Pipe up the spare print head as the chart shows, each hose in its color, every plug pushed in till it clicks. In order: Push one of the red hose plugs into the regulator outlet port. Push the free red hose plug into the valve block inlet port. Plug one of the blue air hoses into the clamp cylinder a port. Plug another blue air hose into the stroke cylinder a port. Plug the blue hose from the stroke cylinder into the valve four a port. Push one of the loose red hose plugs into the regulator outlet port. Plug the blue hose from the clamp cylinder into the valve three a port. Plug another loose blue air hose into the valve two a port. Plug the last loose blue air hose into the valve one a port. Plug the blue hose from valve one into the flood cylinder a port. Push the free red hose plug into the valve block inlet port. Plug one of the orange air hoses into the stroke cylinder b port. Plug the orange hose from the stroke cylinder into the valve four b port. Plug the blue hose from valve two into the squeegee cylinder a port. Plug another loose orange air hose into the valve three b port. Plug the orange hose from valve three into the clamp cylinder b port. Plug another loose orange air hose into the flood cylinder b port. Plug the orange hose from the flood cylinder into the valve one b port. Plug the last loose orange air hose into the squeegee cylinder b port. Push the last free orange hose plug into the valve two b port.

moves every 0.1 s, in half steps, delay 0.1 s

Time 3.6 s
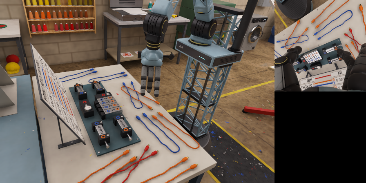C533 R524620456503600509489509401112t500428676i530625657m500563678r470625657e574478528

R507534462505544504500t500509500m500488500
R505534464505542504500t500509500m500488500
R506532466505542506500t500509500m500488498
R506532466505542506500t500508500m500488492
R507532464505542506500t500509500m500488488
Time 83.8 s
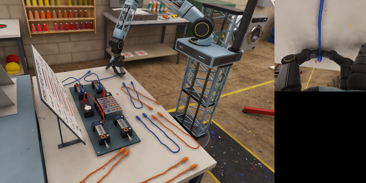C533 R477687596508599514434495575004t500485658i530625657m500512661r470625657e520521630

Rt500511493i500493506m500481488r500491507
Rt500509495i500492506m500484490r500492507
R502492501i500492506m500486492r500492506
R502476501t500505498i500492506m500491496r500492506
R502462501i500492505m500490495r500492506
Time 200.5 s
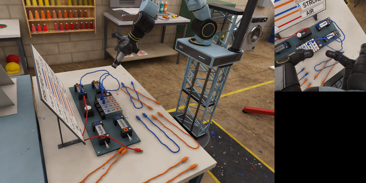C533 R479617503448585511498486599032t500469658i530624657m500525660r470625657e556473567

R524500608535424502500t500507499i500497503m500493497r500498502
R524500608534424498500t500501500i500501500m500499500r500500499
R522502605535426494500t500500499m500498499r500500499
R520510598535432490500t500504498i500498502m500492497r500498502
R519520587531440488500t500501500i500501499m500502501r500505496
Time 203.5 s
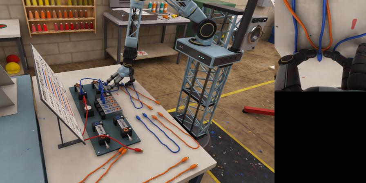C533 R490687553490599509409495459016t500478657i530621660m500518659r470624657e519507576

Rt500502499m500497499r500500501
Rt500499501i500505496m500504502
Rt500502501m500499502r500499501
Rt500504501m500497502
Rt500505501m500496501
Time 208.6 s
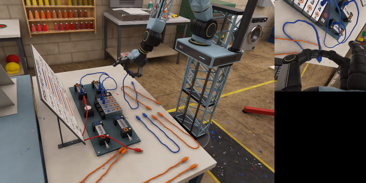C533 R498642516457588519430455555000t500486658i530598675m500509660r470620661e564476543

R490490451485536535500
R486490450483536537500
R482492450482536538500
R477494451479534542500
R471494449478534545500
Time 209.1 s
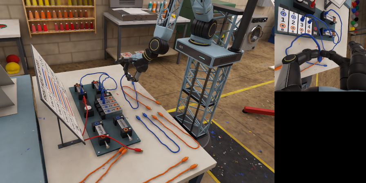C533 R493639504438575523467448579000t500486658i530598675m500509660r470620661e568481528

R466494448473534548500e499560414
R463494445472532552500
R455494440465530558500
R450494432462528564500
R441500426461524566500
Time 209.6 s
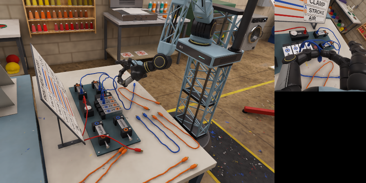C533 R481636489417548528513467594000t500486658i530598675m500509660r470620661e569496507

R438506421462518564500
R444530429469512553500
R454556440475506541500
R471578466486502525500
R488586486
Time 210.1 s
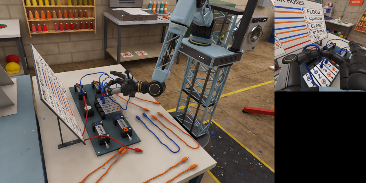C533 R468645473406519530530499595000t500486658i530598675m500509660r470620661e566524488

R499580502
R501570504
R501546502
R501522502500500500500
hold
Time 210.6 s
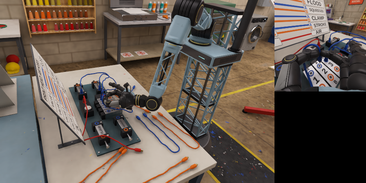C533 R468659472406517529530500596000t500486658i530598675m500509660r470620661e563537483

hold
hold
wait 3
R501498502
hold
hold
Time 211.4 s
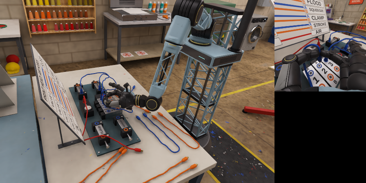C533 R467659473406518529530500596000t500486658i530598675m500509660r470620661e563537483

hold
R502510501
R502518499
R502524499
R501520498
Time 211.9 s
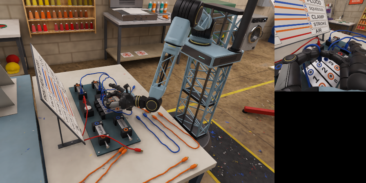C533 R467662472406518529530500595000t500486658i530598675m500509660r470620661e563540482

R501518502
R501514502
R501512502
R502512501
R503512503
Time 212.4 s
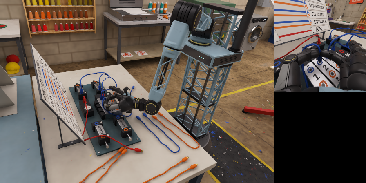C533 R467665472406517529530500595000t500486658i530598675m500509660r470620661e562543482

R505512504
R505512504r500504496
R503514503
hold
Rr500504496
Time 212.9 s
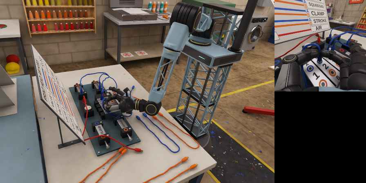C533 R468666473406517529530500595000t500486658i530598675m500509660r470619662e562544481

Rr500504496
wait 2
R504512501t500504497i500525484m500493496r500506495
R504514501t500509495i500519488m500485491r500503498
R504518501t500515491i500509494m500477484r500499501
R503520503t500519487i500495504m500471478r500493505
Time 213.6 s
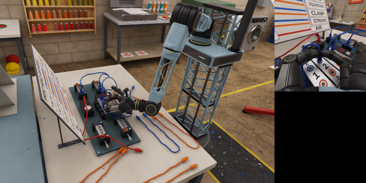C533 R467667473406517529530500595000t500486658i530615665m500509660r470620661e562545481

R503524503t500521486i500492505m500469476r500491507
R503524503t500521485i500492505m500468474r500492506e498530493
Ri500495503
R502522501t500521485i500493504r500492506
Ri500493504r500491506
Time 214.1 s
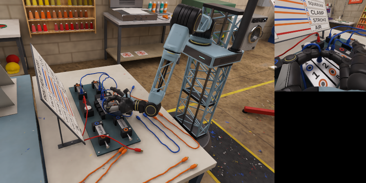C533 R467668473406517530531500595000t500487658i530605671m500508660r470617664e562546481

hold
hold
R502512501t500518487i500500499m500472478r500495503
R502504501500500500500t500507494i500511493m500488489r500499501
R502502501t500493499i500516490m500508498r500505496
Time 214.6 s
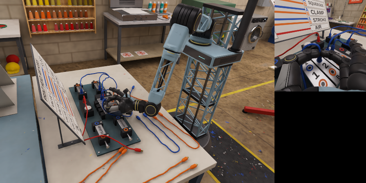C533 R467668473406518530531499595000t500487658i530601673m500508660r470617664e562545481

R506500500t500487501i500517489m500515500r500505496
R527488494t500485502i500515489m500517501r500508493
R550472488t500487501i500512491m500512502r500505495
R562458483499500496500t500491501m500504501r500503497
R562452483500500487500t500493500
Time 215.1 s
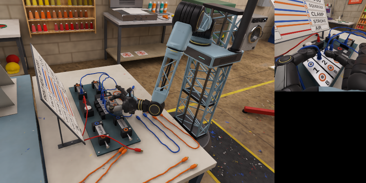C533 R475663471406518530530499595030t500472658i530624657m500525660r470624657e566540480

R553450485509498471500t500499500
R548452487518494455500t500503500m500499500
R543456490527490446500
R545460491533484445500t500504500
R544464493539478449500
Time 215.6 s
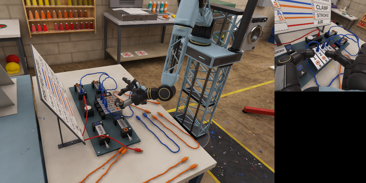C533 R487652467416545529519474595028t500473658i530625657m500524660r470624657e567515493

R547470491540470452500
R547476496542466452500
R547482498541464454500
R549488498541460454500
R549494498541456456500
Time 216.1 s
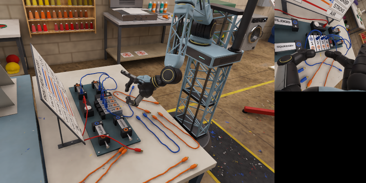C533 R499647465430566526475443578026t500474658i530625657m500524660r470624657e566500506

R550498501540452458500
R549504503540448458500
R551510505539444460500
R550514507538442459500
R550520507535438461500
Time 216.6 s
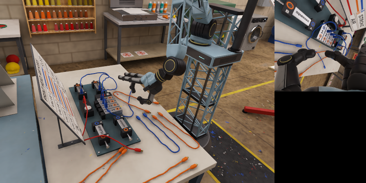C533 R512648465445580522427441533026t500474658i530625657m500524660r470624657e561495515

R551524505535436460500
R550532507533434462500
R549538504530432463500
R544548505528428464500
R541556504528426464500
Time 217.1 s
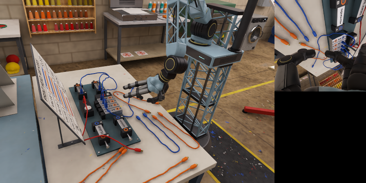C533 R524656465461590518411467469026t500474658i530625657m500524660r470624657e552498521

R538572505524426468500
R536584505520430468500
R528586504513446477500e446572486
R514576502507468485500
R508550502502486494500
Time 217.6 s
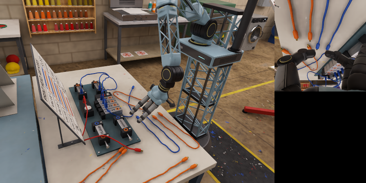C533 R532675466473595515435494425026t500474658i530625657m500524660r470624657e540512519

hold
hold
hold
hold
hold
